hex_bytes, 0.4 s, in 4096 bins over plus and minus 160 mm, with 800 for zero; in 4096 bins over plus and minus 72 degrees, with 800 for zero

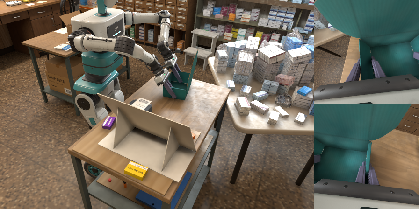R 130 791 1215, 56 81 -18, -29 0 -96, 9. L 186 779 1405, 52 85 -11, -26 3 -96, 38. Base. Camera 811, 2 58 82, 100 -3 0

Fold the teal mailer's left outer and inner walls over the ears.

800800800800800800FF37DE7AF84686D848870C61800800800
